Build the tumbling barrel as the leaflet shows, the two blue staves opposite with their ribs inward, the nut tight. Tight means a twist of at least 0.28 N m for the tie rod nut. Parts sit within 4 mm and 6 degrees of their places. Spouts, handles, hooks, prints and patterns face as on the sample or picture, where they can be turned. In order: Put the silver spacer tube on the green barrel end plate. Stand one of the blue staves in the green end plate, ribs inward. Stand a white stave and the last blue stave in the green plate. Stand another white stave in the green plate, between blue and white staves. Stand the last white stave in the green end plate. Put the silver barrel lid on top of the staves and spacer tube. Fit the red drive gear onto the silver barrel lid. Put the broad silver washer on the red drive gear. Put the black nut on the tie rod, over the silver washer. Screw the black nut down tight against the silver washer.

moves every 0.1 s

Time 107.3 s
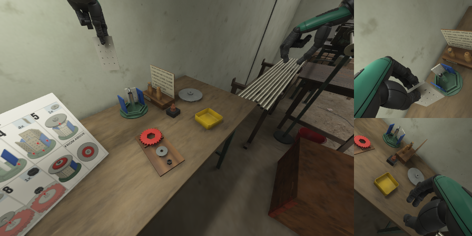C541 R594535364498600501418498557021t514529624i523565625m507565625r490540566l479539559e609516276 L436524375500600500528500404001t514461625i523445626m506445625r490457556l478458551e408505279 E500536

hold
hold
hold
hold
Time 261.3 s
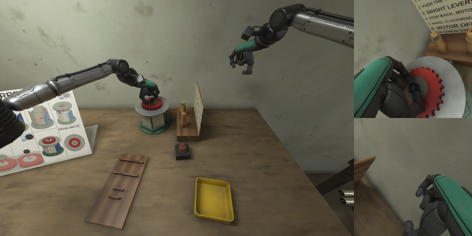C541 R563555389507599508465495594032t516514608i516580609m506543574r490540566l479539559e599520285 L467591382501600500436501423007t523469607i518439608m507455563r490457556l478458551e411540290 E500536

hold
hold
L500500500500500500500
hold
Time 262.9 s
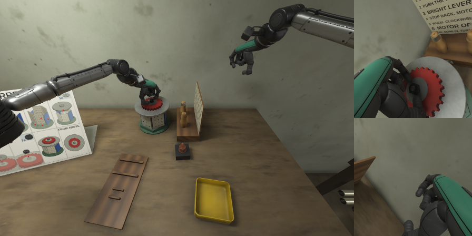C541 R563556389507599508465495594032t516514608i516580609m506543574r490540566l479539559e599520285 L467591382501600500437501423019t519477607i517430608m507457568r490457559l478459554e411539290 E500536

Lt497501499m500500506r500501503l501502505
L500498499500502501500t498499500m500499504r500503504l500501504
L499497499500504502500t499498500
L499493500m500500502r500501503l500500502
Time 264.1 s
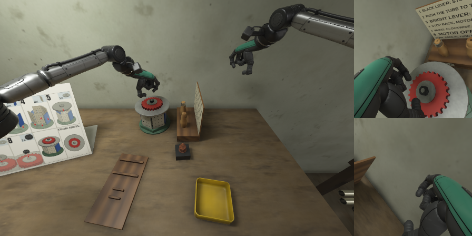C541 R563556389507599508465495594032t516514608i516580609m506543574r490540566l479539559e599520284 L466581381500600500434500425022t517479607i517427608m507457574r490460565l479461559e411536290 E500536

L492464476t498511508i499489508
L488467468e472484481
L486472463i500498502e469486476
L486476461t500502501e472490477
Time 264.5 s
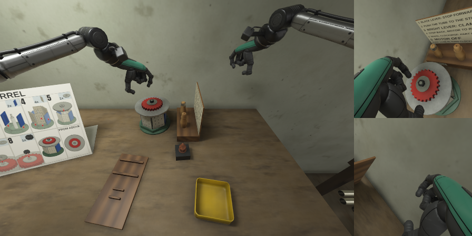C541 R563556389507599508465495593032t516514608i516580609m506543574r490540566l479539559e599520285 L461566367500600501434501425039t515490615i515416616m507457574r490460565l479461559e399530282 E500536

L486478463e475494477
L489481470e481496481
L492486477e486496484
L495492487
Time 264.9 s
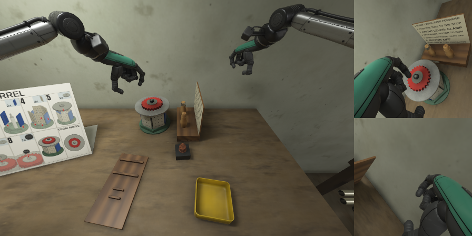C541 R563556389507599508465495594032t516514608i516580609m506543574r490540566l479539559e599521285 L457558355500600501434501425040t515491615i515415616m507457574r490460565l479461559e390528273 E500536

hold
hold
hold
hold
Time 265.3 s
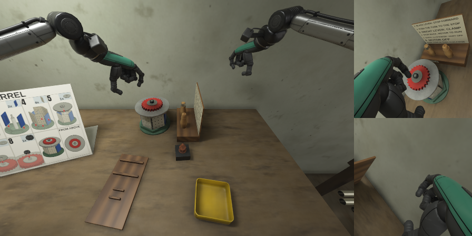C541 R563556389507599508465495594032t516514608i516580609m506543574r490540566l479539559e599520285 L457559354500600500434500425040t515491615i515415616m507457574r490460565l479461559e390528272 E500536

hold
hold
hold
hold
hold
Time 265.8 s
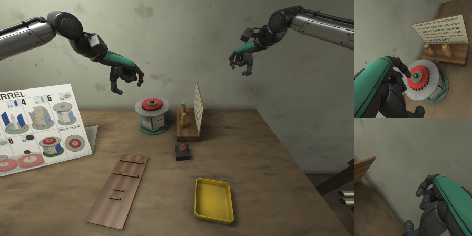C541 R563556389507599508465495594032t516514608i516580609m506543574r490540566l479539559e599520285 L457559355500600500434500425040t515491615i515415616m507457574r490460565l479461559e390528272 E500536

hold
hold
hold
hold
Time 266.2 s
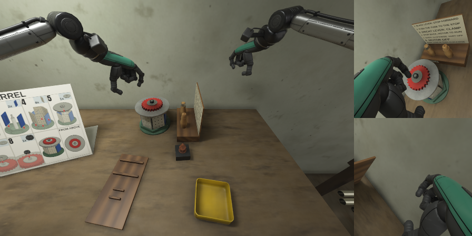C541 R563556389507599508465495594032t516514608i516580609m506543574r490540566l479539559e599520285 L457559355500600500434500425040t515491615i515415616m507457574r490460565l479461559e390528272 E500536

done
